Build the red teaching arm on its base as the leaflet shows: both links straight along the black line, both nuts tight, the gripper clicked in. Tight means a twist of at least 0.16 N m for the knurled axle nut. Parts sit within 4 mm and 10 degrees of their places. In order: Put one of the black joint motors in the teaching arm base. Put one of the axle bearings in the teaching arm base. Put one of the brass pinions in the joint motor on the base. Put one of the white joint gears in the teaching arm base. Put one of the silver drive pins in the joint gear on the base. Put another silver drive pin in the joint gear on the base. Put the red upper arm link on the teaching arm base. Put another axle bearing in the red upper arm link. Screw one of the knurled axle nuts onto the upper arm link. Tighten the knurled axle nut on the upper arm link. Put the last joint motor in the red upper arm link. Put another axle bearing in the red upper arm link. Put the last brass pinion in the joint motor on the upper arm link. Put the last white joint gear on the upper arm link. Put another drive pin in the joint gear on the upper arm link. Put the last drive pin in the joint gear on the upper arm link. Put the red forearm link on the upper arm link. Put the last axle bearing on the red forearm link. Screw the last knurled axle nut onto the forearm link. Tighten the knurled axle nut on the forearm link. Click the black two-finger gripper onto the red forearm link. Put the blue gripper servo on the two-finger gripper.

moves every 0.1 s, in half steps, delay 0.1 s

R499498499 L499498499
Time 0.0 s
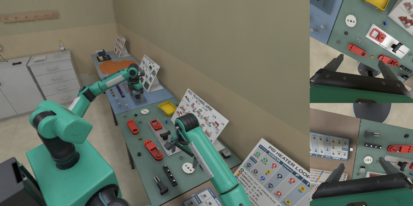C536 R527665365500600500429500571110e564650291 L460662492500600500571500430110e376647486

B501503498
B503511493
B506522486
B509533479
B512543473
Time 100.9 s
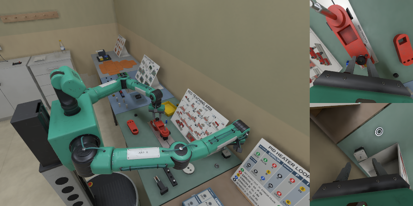C536 R605709415500598521400500498067e520655364 L495705482500600500401500514034e429658547

L497500500500392500500e501504499
L497498500501392499500
L499498501500390500500
L499498499499390499500
L497498500499392499500e503502497
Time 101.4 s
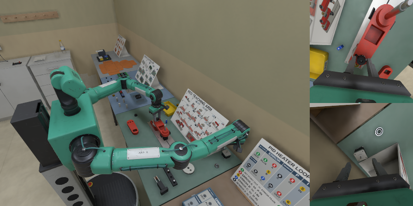C536 R605709415500598521400500498067e520655364 L495705482500600500433500426034e429659547

L497498500500392500500
L497498500500392500500
L497500500500392500500
L497498500500392500500
L499498499500392500500e503504497
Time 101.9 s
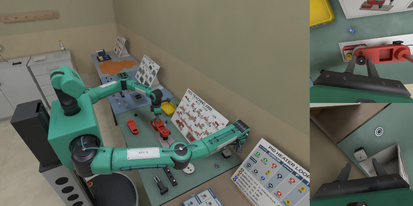C536 R605709415500598521400500498067e520655364 L495705482500600500524500403034e429660547

L499498499501392499500
L497498500501392499500
L497498500499392499500
L497498500499392499500e503506497
L499498501500390500500
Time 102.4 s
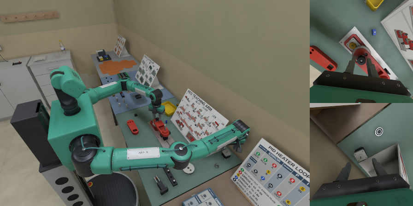C536 R605709415500598521400500498067e520655364 L495705482500600500594500465034e429662546

L499498499500390500500
L499500499500400500500
L497498500501436499500
L497498500500474500500
hold
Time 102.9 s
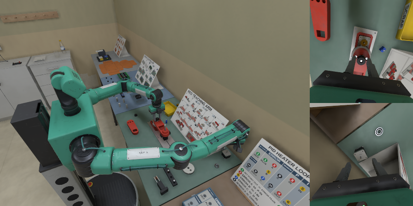C536 R605709415500598521400500498067e520655364 L495705482500600500588500548034e429664546

L497500500500500500466
hold
L497498500
hold
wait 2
L497498500500544500500e503490500
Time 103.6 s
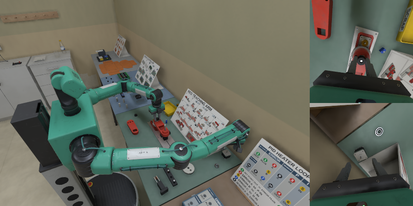C536 R605709415500598521400500498067e520655364 L495705482500600500587500550025e429665546

L497498500500588500500
L497498500500608500500
L497498500500608500500
L497498500500608500500
L497498500500608500500e500492500
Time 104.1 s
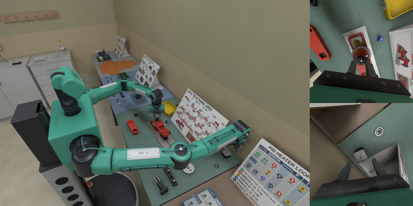C536 R605709415500598521400500498067e520655364 L495705482500600500599500483025e429663546

L497498500500608500500
L497498500500608500500
L497498500500610500500
L497498500500610500500e503490500
L497498500500608500500
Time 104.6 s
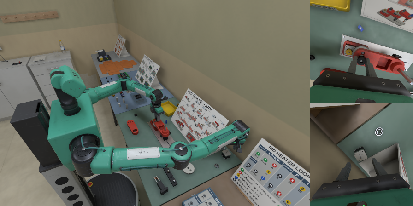C536 R605709415500598521400500498067e520655364 L495705482500600500542500409025e429661547

L497498500501608501500
L497498500501608501500
L497498500500608500500
L497498500500608500500e500494500
L497498500501610501500
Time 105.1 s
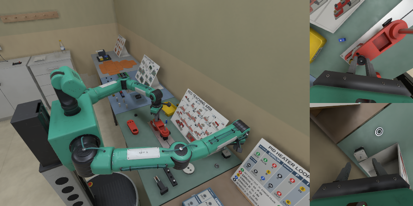C536 R605709415500598521400500498067e520655364 L495705482500600500449500414025e429659547

L497498500501610501500
L497498500500608500500
L497498500500608500500e504490498
L497498500500608500500
L497498500500608500500
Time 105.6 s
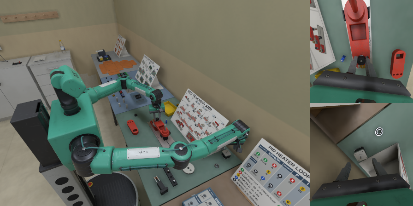C536 R605709415500598521400500498067e520655364 L495705482500600500400500495025e429657547

L497498500501610501500
L497498500501610501500
L497498500500608500500e500496500
L497498500500608500500
L497498500501608501500
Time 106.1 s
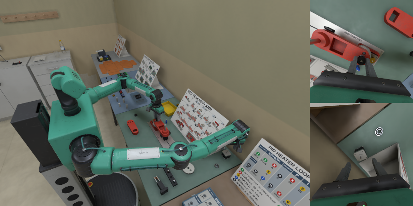C536 R605709415500598521400500498067e520655364 L495705482500600500439500580025e429657547

L497498500501608501500
L497498500500608500500e503496497
L497498500500610500500
L497498500500602500514
L497498500500566500509
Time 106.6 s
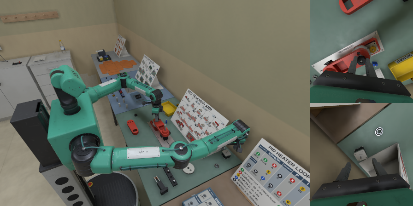C536 R605709415500598521400500498067e520654364 L495705482500600500532500595025e429655547

hold
L499498501500504500500
L500498500500492500500
L499498499500456500500
L497498500500418500500e504500498
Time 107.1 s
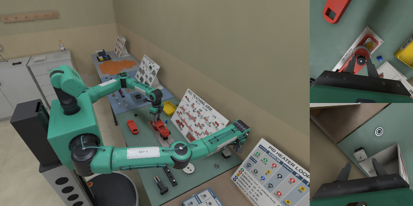C536 R605709415500598521400500498067e520655364 L495705482500600500556500583034e429655547

L497500500500396500500
L497498500500392500500
L499496499500392500500
L497498500500392500500e504500496
L497498500500390500500
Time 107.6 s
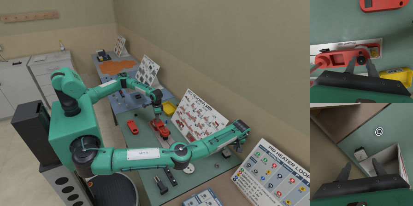C536 R605709415500598521400500498067e520656364 L495705482500600500474500597034e429656547

L497498500501392499500
L497502500500392500500
L499498499500392500500e501506499
L499498499500390500500
L497498500501392499500
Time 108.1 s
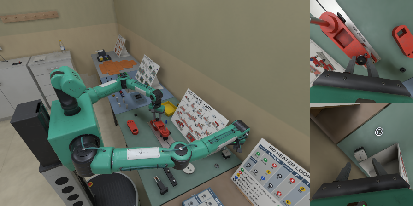C536 R605709415500598521400500498067e520655364 L495705482500600500406500533034e429657547

L497498500500392500500e501506499
L497498500500392500500
L500498500500392500500
L499498499500392500500e501506499
L497498500500392500500
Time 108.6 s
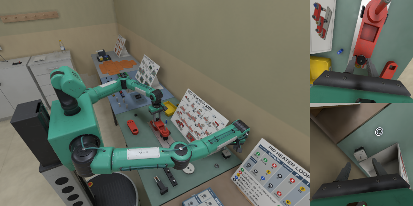C536 R605709415500598521400500498067e520655364 L495705482500600500420500441034e429659547

L497498500500392500500
L497500500500392500500e503506497
L497500500500390500500
L497498500501390499500
L499498499501392499500
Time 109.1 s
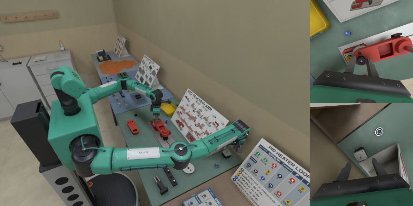C536 R605709415500598521400500498067e520655364 L495705482500600500504500400034e429660547

L499498499500392500500e503506497
L499498499499392499500
L497498500499392499500
L497498500500392500500
L499498501500392500500e503504497
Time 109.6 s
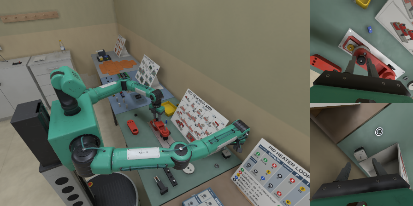C536 R605709415500598521400500498067e520655364 L495705482500600500585500447034e429662547

L499498499501392499500
L497498500501392499500
L497500500500398500500
L497498500500434500500
L499498499500474500500
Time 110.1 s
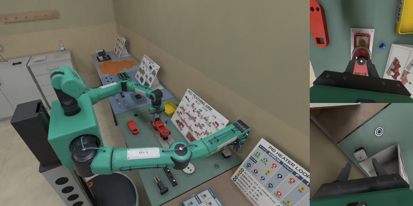C536 R605709415500598521400500498067e520655364 L495705482500600500592500539034e429664546

hold
L497498500500500500466
hold
hold
hold
hold
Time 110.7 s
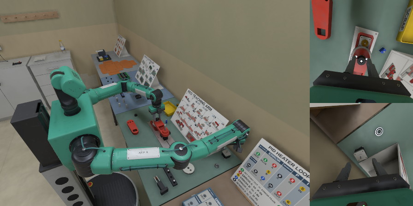C536 R605709415500598521400500498067e520655364 L495705482499600500587500549027e429665546

hold
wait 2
L497500500500544500500e503490500
L497500500500586500500
L497500500500608500500
L497500500500608500500
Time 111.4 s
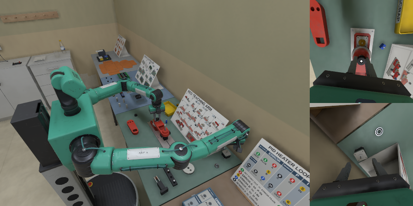C536 R605709415500598521400500498067e520655364 L495705482499600500598501522025e429663546

L497500500500608500500
L497500500500608500500e499494501
L497500500500610500500
L497500500499610501500
L497500500499608501500
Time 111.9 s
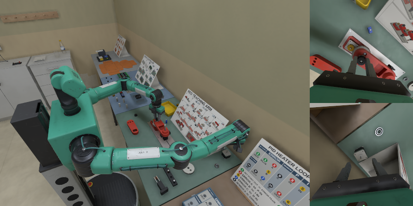C536 R605709415500598521400500498067e520655364 L495705482500600501573500432025e429661546

L497500500500608500500e501488501
L497500500500608500500
L497500500500608500500
L497500500500608500500
L497500500500608500500
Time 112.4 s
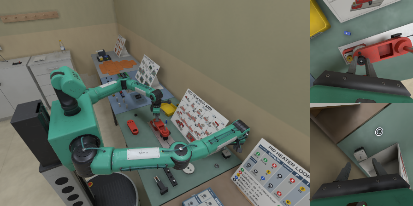C536 R605709415500598521400500498067e520655364 L495705482500600500485500401025e429659547

L497500500501608501500
L497500500501610501500e500494500
L497500500499610501500
L497500500499608501500
L497500500500608500500
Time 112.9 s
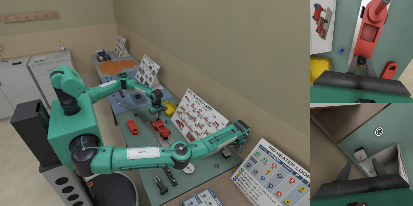C536 R605709415500598521400500498067e520655364 L495705482500600500409500458025e429658547

L497500500500608500500
L497500500501608501500e503492500
L497500500501608501500
L497500500500608500500
L497500500500608500500
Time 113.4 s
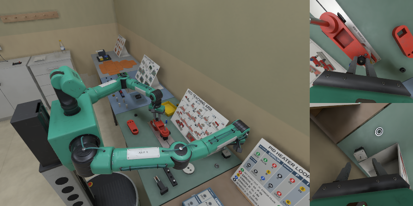C536 R605709415500598521400500498067e520655364 L495705482500600500414500550025e429657547

L497500500500608500500e500496500
L499500501500610500500
L497500500500610500500
L497500500500608500500
L497500500500608500500
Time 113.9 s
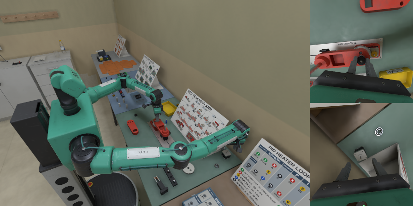C536 R605709415500598521400500498067e520655364 L495705482500600500493500600025e429656547

L497500500500602500515e506492497
L497500500500566500509
hold
L500494500500504500500
L497496500500492500500
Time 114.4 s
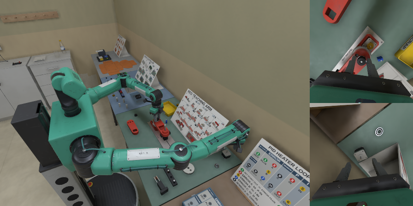C536 R605709415500598521400500498067e520656364 L495705482500600500558500582034e429655548

L497498500500456500500
L497500500500418500500
L500500500500396500500
L500498500500392500500
L499498499501392499500e503502497
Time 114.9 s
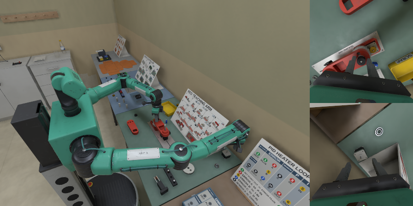C536 R605709415500598521400500498067e520656364 L495705482500600500513500599034e429656547

L497498500501392499500
L497498500500392500500
L497500500500390500500e501506499
L499498499500390500500
L499498499500392500500
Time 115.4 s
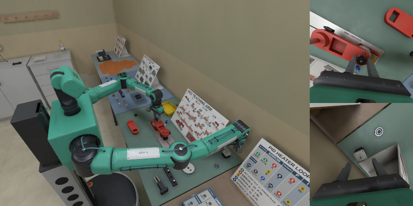C536 R605709415500598521400500498067e520655364 L495705482500600500425500566034e429657547

L497498500500392500500
L497498500501392499500e500504500
L497498500501392499500
L497498500500392500500
L497498500500392500500e501504499
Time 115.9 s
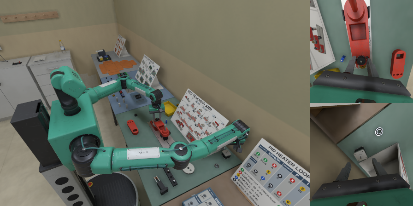C536 R605709415500598521400500498067e520655364 L495705482500600500403500475034e429658547

L499500499500392500500
L499498499500392500500
L497498500499390499500
L497498500499392499500e501502499
L497498500500392500500
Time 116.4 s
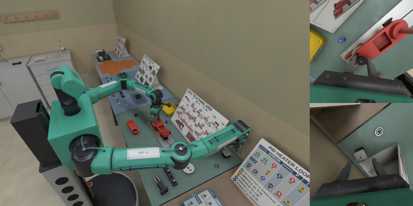C536 R605709415500598521400500498067e520655364 L495705482500600500466500406034e429660547

L499498501500392500500
L499500499500392500500
L497500500500392500500
L499498499500392500500e503506497
L497498500501390499500
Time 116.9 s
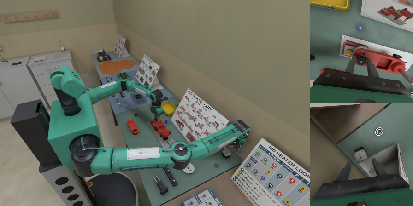C536 R605709415500598521400500498067e520655364 L495705482499600500558500419034e429661547

L497498500501390499500
L497498500500392500500
L499498499499392499500e504504496
L499498499501392499500
L497498500501398499500
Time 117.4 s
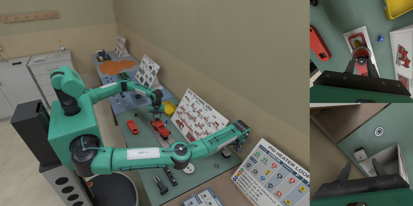C536 R605709415500598521400500498067e520655364 L495705482499600500600501503034e429663546

L497498500500436500500
L499498501499474499500
hold
L497500500500500500466
hold
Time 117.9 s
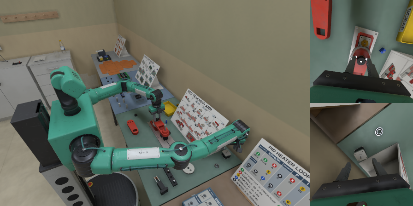C536 R605709415500598521400500498067e520655364 L495705482500600500587500550034e429664546

L499498499
hold
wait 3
R496510499 L499498499500546500500
R496524502 L499498499500590500500
R496532502 L499498499500610500500e503488500
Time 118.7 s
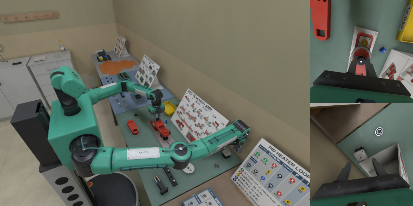C536 R605710415500598521400500498067e520656364 L495705482500600500592500540025e429664546

R497532500501500499500 L499498499500612500500
R496532499 L499498499500612500500
R494530497 L499498499500612500500
R496524499 L496498499500612500500
R494516497500500500460 L496498499501612501500e504488498
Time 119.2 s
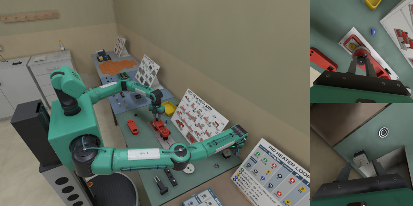C536 R605719415500598522400501498067e520660365 L496705482500600500583500444025e429662547

R493506499500500500460 L496498499501612501500
R493498499499500499460 L496498499501612501500
R496498499499500499460 L497498500500612503500
R496498499500500500490 L497498500500612503500
R496498499500500500490 L497498500501612501500e504488498
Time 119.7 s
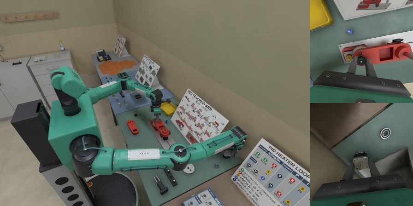C536 R605721415500598521400501498042e519661366 L496705482500600500497500400025e429660547

R493498499500500500490 L497498500500612500500
L497498500500612500500
L497498500500612500500
L497498500500612500500
L497498500500614500500e500494500
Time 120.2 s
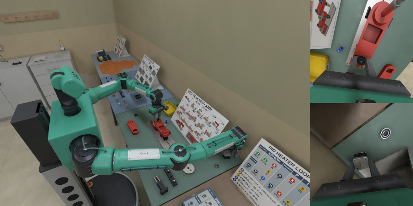C536 R605721415500598521400501498042e519661367 L495705482500600500415500448026e429659547

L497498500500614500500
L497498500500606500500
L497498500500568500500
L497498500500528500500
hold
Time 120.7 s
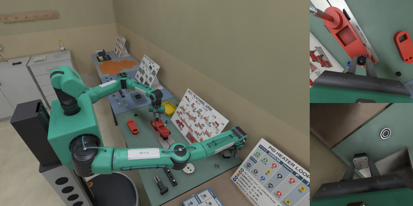C536 R605721415500598521400501498042e519661367 L495705482500600500405500533025e429657547

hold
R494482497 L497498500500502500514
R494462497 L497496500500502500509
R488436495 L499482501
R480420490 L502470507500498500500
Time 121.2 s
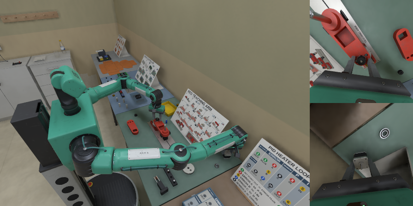C536 R605719415500598521400500498042e520660366 L495705482500600500406500535036e429657547

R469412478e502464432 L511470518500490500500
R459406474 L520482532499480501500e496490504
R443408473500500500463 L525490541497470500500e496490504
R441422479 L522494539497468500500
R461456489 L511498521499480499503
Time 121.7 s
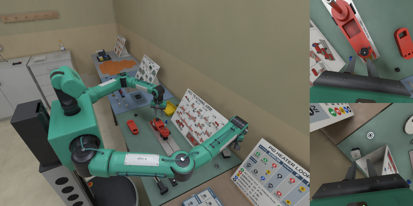C536 R597696410501598521400501498027e520651346 L499700488499600499403500523034e428654548

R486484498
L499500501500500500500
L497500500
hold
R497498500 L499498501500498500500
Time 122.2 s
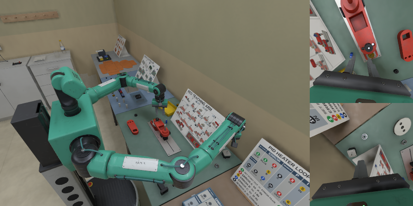C536 R593691409500598521400501498000e519650340 L501700491499600498401500514037e428654549

R509504505 L506500514500490500500
R523514513500500500540 L517502529497480500500
R532526518500498500540 L525504544496470499500
R534532520500498500540 L531506552496464499500
R531536517500498500535 L532506554496462499500
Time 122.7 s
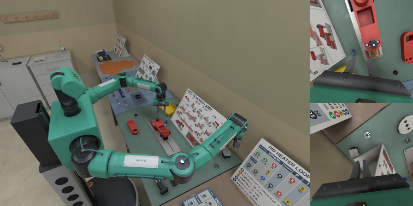C536 R597694411500598521400501497020e520651347 L504701496500600497400500502037e427655549

R528540514 L534506555496462499500
R522544512 L534508555496462499500
R518544510 L534508555496462499500
R509534505499498499500 L534508555497462497500e507500495
R500522503 L534508555497462497500
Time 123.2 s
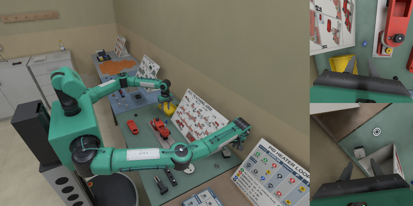C536 R605706415499598521400500496055e520654363 L514703510502600492405499468037e426657549

R496508499 L532508554497462497500
L534508552497462497500
L535510553498462496500
L535510553498462496500
L535510553498462496500
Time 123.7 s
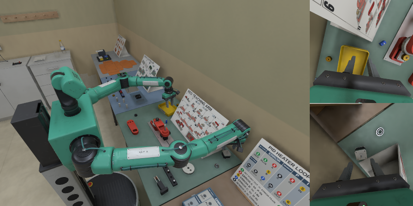C536 R605709415499598521400500495055e520655366 L523706525507599491422499437037e428658548

L535510553498462496500
L534512555498462496500
L534512555498462496500
L534514555498462496500e528500474
L534516552498462496500e532500470
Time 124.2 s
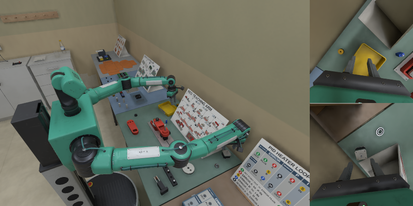C536 R605709415500598521400501495055e520655366 L533709539512599492448499415037e432659545

L534518552500462494500e535502467
L532520551500464494500
L528524547500466494500
L523526537501470496500
L512524522501476496500
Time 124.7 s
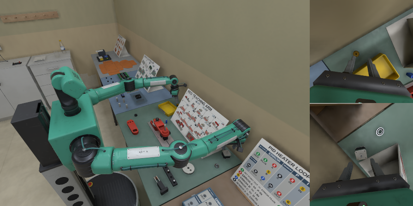C536 R606709415500598521400501495055e520655365 L542715553518598495478499402037e439660538

L505518510500484497500
L497508503501492499500
hold
L496498499
hold
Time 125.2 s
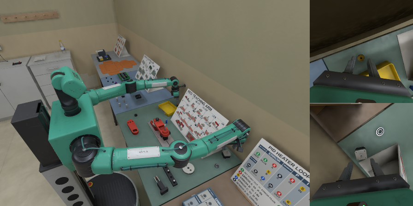C536 R606709415500598521400500495055e520655365 L544719557520598498491500400037e441661535

hold
hold
hold
L496496496
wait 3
R493512499
R491526498501500499500
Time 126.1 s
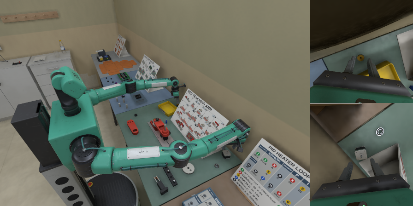C536 R606709415500598521400500495055e520655365 L544719556520598498491500400037e441661535

R493534496
R496532496
R494532500
R494530500
R494524497
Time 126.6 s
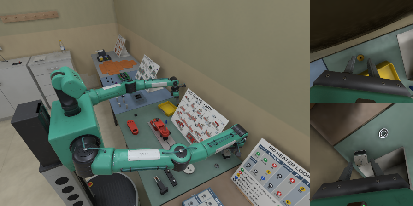C536 R605718415500598521400501496055e520660365 L544719556520598498491500400037e441661535

R494516497
R494506497
R494500500
hold
R493496499500500500460
